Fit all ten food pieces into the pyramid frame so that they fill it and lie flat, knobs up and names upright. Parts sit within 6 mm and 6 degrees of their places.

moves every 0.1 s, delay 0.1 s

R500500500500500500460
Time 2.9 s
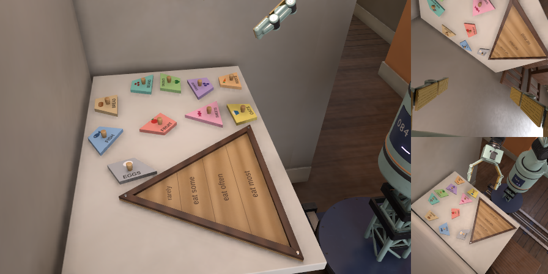C541 R514577450431554453565519427176e608420473

R497503505502500500460
R493506512506499500460
R489511520510499499500
R486516526514499497460
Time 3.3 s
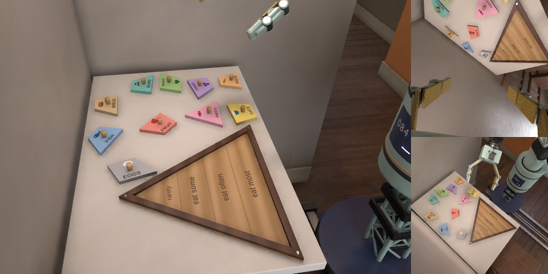C541 R512579454431557455566524429158e607420473

R484520529517498496460
R482522531518498496460
R481522532519498496460
R482522531520498495460
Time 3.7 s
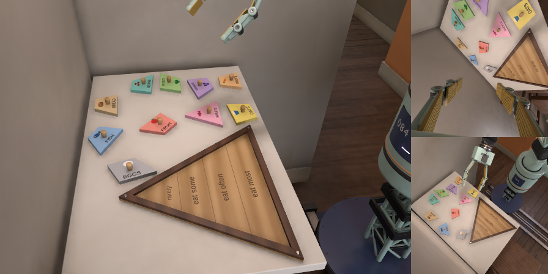C541 R504589467436569466571536439100e603422474

R483523530520497494460
R483523530520497493466
R483523530519497493500
R484523530519497493500
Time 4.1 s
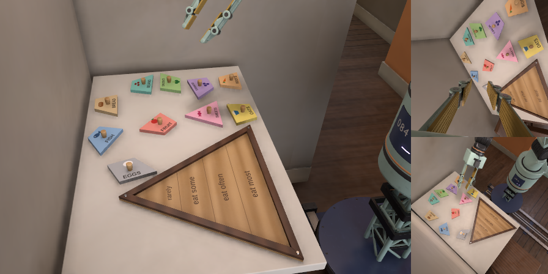C541 R497599480444581482578544456045e596425474

R483524530519497493500
R483524528519496492500
R483524528519496491500
R483523529518496491500
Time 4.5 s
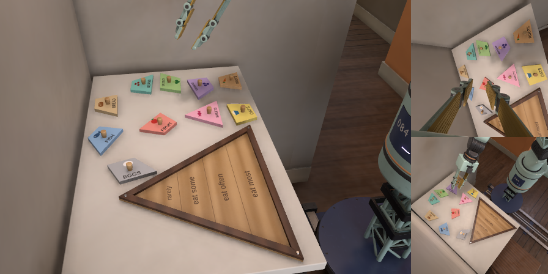C541 R489612494455589502587544476044e581434473

R482523529518496491500
R481521529518496490500
R481521528518496490500
R482523528517496489500
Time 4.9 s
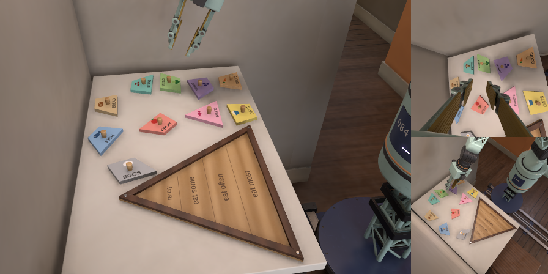C541 R482624506467592521594535493044e566444472

R481525528517496489500
R483527527517497489500
R484529526517497489500
R484532526517496489500
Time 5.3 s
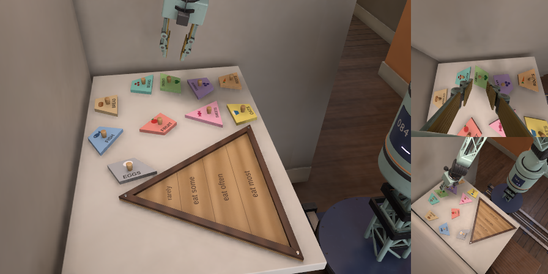C541 R476635517480591537598520504044e554455471

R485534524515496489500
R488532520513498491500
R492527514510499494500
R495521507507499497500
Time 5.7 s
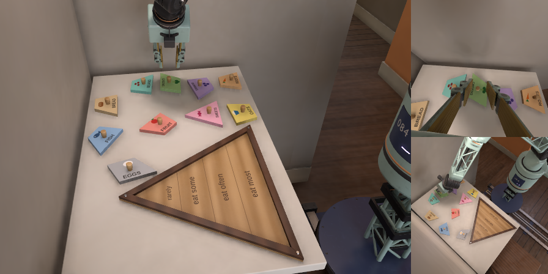C541 R470649527492585552599503511044e538474470

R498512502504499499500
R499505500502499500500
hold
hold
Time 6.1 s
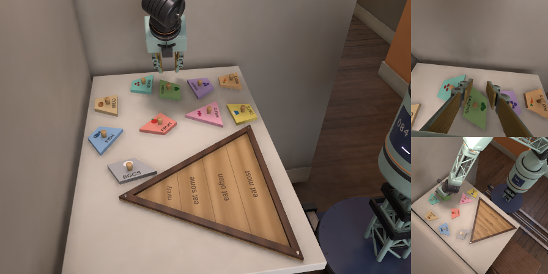C541 R470654528494583556599500512044e532481469

R500499498
R500497492
R500495484
R501498476
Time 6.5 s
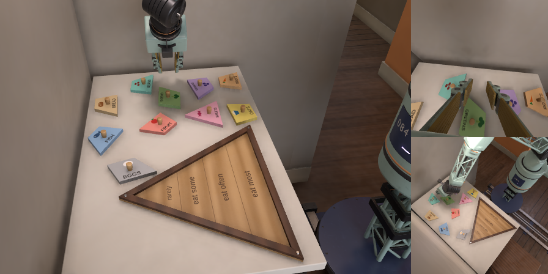C541 R469653525493583556599500512044e532480468

R501502471
R500504475
R500502483
R500501492
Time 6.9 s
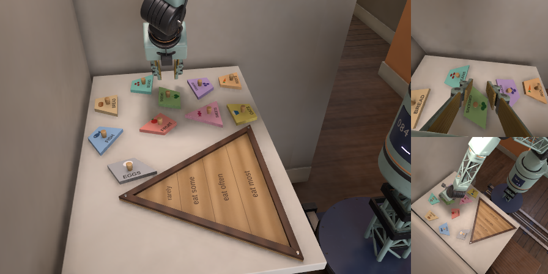C541 R470653514493582556599500512044e532479461

hold
hold
hold
hold
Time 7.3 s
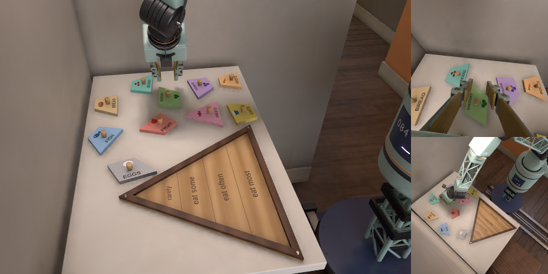C541 R470654513493583556599500512044e531480459

R501497496
R501496490
R501498484
R500502481
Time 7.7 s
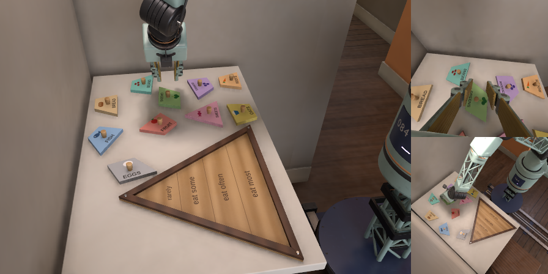C541 R470652510493583556599500512044e532479458

R500503484
R500502489
R500502495
R500501498
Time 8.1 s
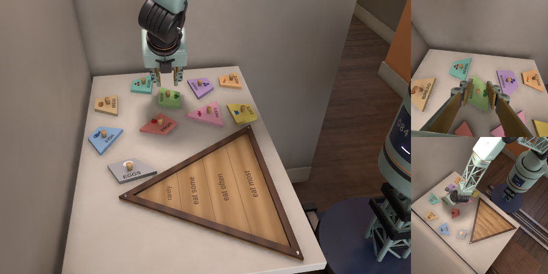C541 R470653504493583556599500512044e531479453

hold
hold
R500507500
R500514500
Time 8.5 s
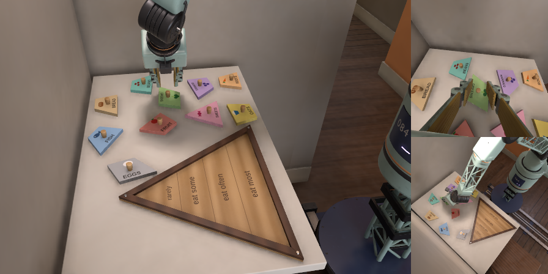C541 R470654504493583556599500512044e531479453

R500518500
R500516500
R500512500
R500508500
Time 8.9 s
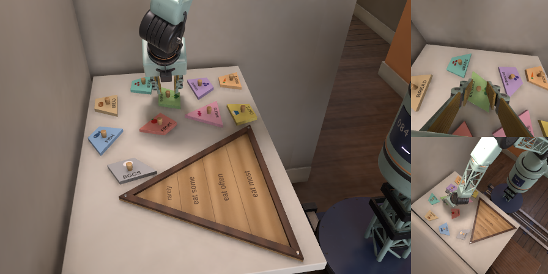C541 R470661504494583556599500512044e528484453

R500504500
hold
hold
R500499500500500500460
R500500500500500500460
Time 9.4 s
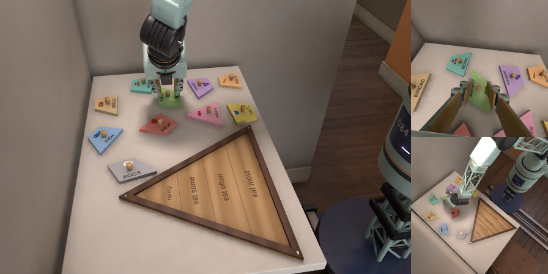C541 R470663504493583556599500512044e527486453

R500500500500500500460
R500500500500500500460
hold
hold
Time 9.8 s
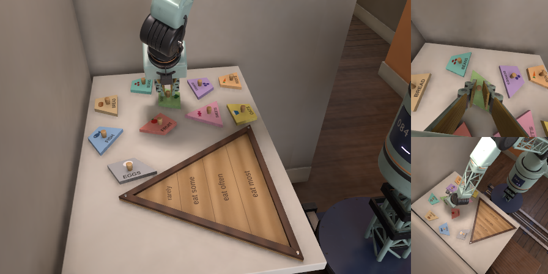C541 R470663504493583556599500512015e527486453

hold
hold
R502491497500498500500
R504482493500495500500
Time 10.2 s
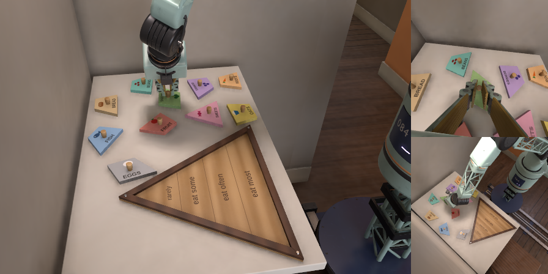C541 R470662504493583556599500512014e527486453

R507481486500490500500
R509487481500486499500
R512491477500484499500
R513492474499483500500
